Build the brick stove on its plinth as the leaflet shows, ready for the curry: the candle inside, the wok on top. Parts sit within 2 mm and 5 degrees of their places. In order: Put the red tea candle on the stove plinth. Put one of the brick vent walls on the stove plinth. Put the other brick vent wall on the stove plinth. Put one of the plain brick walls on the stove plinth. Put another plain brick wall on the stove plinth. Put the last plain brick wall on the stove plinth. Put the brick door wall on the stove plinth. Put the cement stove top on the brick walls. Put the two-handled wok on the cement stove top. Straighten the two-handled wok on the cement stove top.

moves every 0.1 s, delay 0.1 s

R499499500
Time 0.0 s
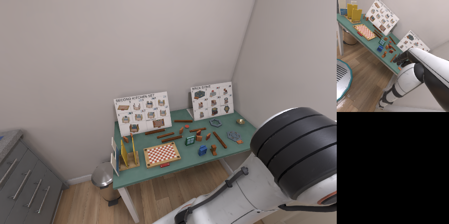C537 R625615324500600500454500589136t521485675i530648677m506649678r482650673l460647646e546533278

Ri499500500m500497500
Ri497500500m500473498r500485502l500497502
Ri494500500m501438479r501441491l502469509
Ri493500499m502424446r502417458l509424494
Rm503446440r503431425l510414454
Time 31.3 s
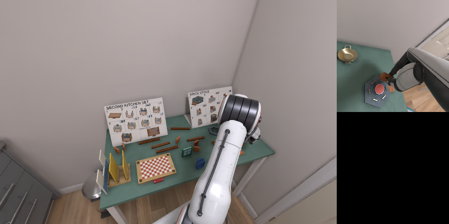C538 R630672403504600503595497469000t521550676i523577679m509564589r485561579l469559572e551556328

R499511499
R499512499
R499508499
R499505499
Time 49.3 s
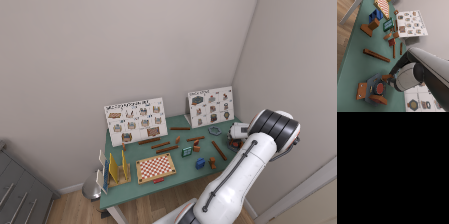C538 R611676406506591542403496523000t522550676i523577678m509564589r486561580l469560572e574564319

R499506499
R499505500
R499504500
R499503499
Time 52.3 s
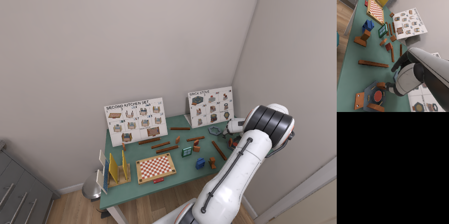C538 R602668405504598520405498530026t522533677i521600678m509562605r486557594l470555584e568560320

R456494504486506504500
R451496506489506503500
R449496508493505502500
R448497509496505502500
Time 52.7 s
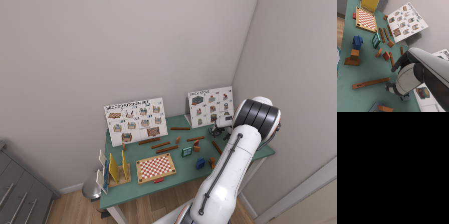C538 R581667407501600502408500539026t522533677i521600678m509562605r486557594l470555584e559556323

R449497510498505501500
R450497509499505501500
R449497509500504501500
R449497509501504501500
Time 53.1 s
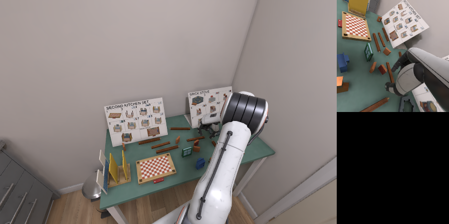C538 R559666411500600499411501545026t522533677i521600678m509562605r486557594l470555584e548550322

R448497509501505501500
R448497508501505500500
R449498507501505500500
R449500507501505501500
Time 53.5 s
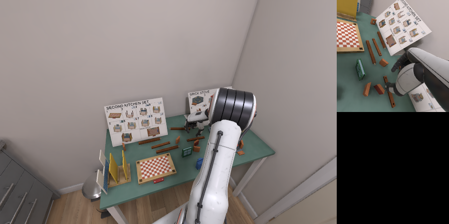C538 R534665415501600499415501553026t522533677i521600678m509562605r486557594l470555584e538545321

R451505506501505501500
R455511505502505501500
R468515503502503501500
R486516501
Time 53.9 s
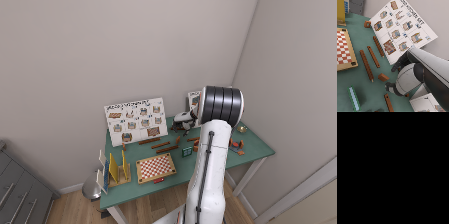C538 R518670417501600499418501557026t522533677i521600678m509562605r486557594l470555584e531544321

R497512500501501501500
R501505499
R501500499
hold
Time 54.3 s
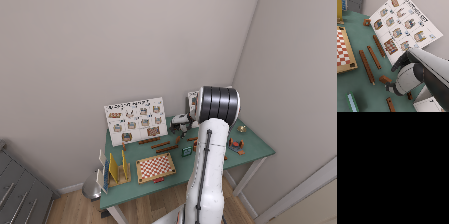C538 R517673417500600500419500558026t522533677i521600678m509562605r486557594l470555584e531546323

hold
hold
hold
R501499499
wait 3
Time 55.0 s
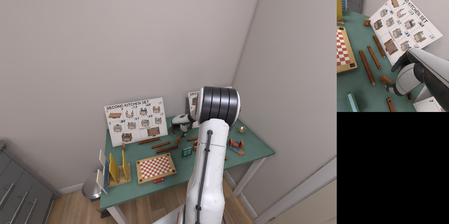C538 R517673417500600500419500558026t522533677i521600678m509562605r486557594l470555584e532545323

R502508499
R503516499
R502516498
R501512498
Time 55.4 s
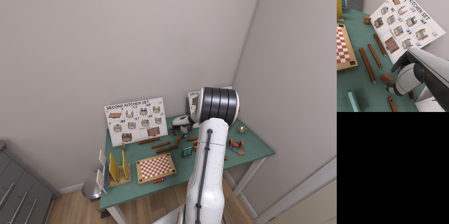C538 R518679417500600500419500558026t522533677i521600678m509562605r486557594l470555584e532548325

R500507499
R500505499
R500502499
hold
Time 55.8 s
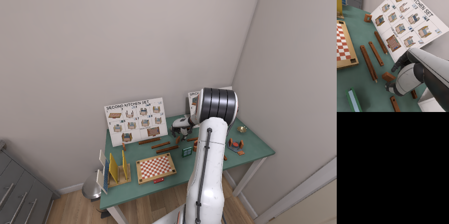C538 R518681417500600500419500558026t522533677i521600678m509562605r486557594l470555584e533549327

hold
Rt500504500i500498500
Rt500506500i500495500
hold
Rt500504500i500495500
Rt500504500i500495500
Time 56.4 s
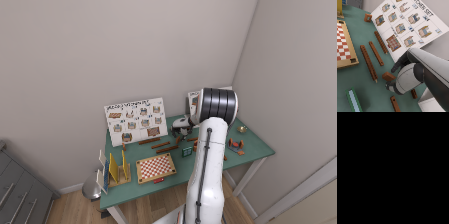C538 R518681417500600500419500558019t522539677i522596678m509562605r486557594l470555584e533549327

Ri500495500
Rt500504500i500495500
Rt499504500i500495500
Rt499504500i500495500
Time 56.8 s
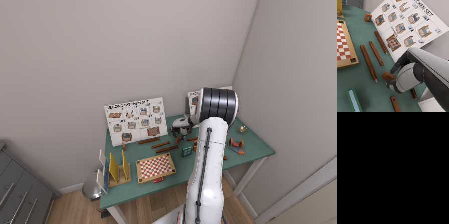C538 R518681417500600500419500558011t522543677i522590678m509562605r486557594l470555584e533549327

Rt499504500i500495500
Rt500504500i500495500
Rt500504500i500495500
Rt501504500i501494500
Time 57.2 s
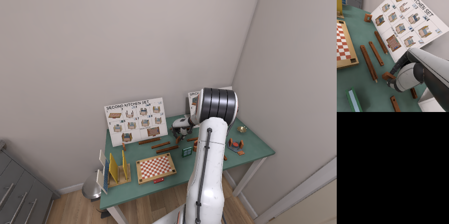C538 R518681417500600500419500558003t521548677i522584678m509562605r486557594l470555584e533549327

Rt500504500i501494500
Rt500505500
Rt500505498i501494498m500500499r500500499
Rt501510496i502489495m500500496r500500496l500501497
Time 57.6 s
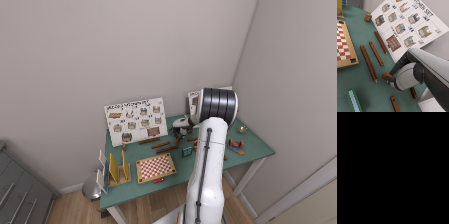C538 R518681417500600500419500558000t521551677i523580679m509562605r486557593l470555584e533549327

Rt502515495i503484494m500499495l501500496
Ri502486495m500500495r500500496l501501496
Rm500500495r500500496l501501496
Rm500500496r500500496
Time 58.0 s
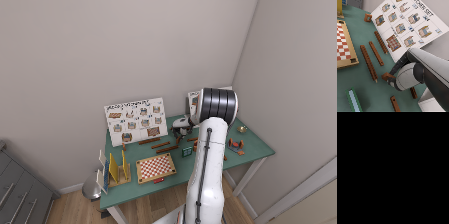C538 R518681417500600500419500558000t521552676i523579678m509562600r486557589l470556580e533549327

Rm500500496r500501496l500501497
Rm500500496r500501496l500501497
R499498499
R499492499m500500496r499501496l500501497
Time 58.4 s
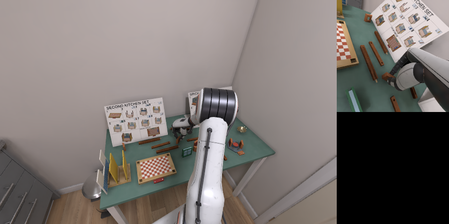C538 R518681417500600500419500558000t521552676i523579678m509562595r486558584l470558576e533549327

R501483499
R508471500500502500500m500501496r499501497l500501498
R516463500500504500500
R528464500500505500500m500502498r500502499l500501499
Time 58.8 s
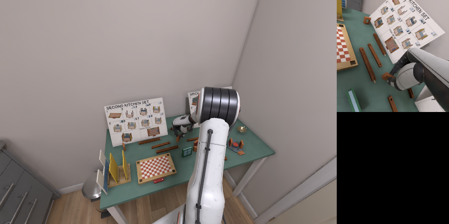C538 R521672417500600500420500560000t521552676i523579678m509563590r486559580l469559573e533544320

R538470501500507500500
R545477502499509500500
R548483502499510500500
R550489501499510500500
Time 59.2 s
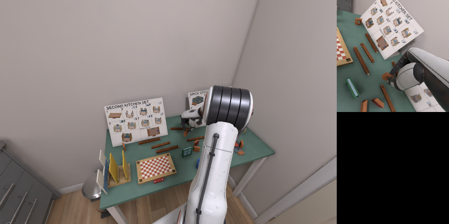C538 R537660419500600500427499569000t521552676i523579678m509564589r486560580l469560572e537542316

R550493501499510499500
R550496501499510499500
R551497501500510499500
R550499500500509499500
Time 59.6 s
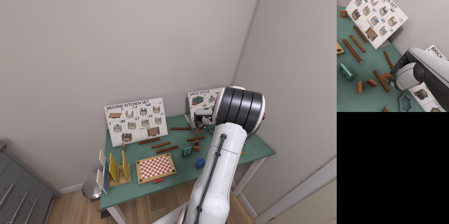C538 R560658419499600499439500579000t521552676i523579678m509564589r486560580l469560572e544544316

R551499500500510499500
R550499499500510499500
R549499499500510499500
R549499499500510498500
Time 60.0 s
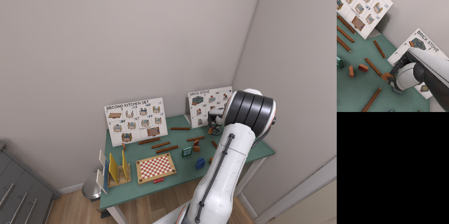C538 R582657420499600499451500587000t521552676i523579678m509564589r486560580l469560572e553548317

R549500498501510498500
R550501498501510499500
R549503498500510499500
R546506498500510498500
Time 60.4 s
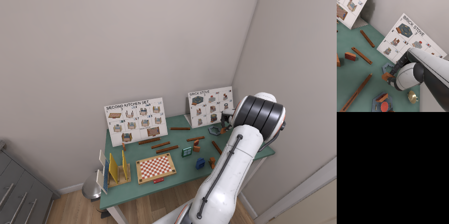C538 R604658419499600500465500594000t521552676i523579678m509564589r486560580l469560572e561554318

R541510498501509498500
R525513498501505499500
R509513499
R501508500
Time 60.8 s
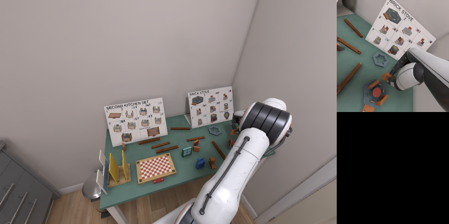C538 R619663419499600500475500597000t521552676i523579678m509564589r486560580l469560572e567559320

R499502500
hold
R499499499500501499500
hold
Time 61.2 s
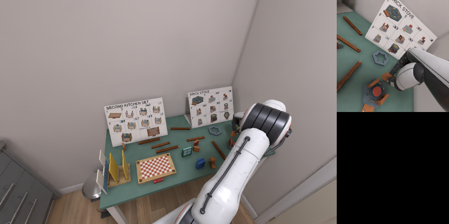C538 R619665419500600500475500597000t521552676i523579678m509564589r486560580l469560572e567559320

hold
R499499500
hold
R498499500
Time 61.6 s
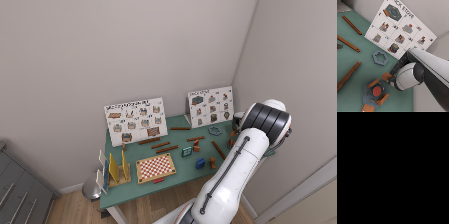C538 R619665419500600500476500597000t521552676i523579678m509564589r486560580l469560572e566558320

hold
hold
hold
R499508499500499501500
R498518497
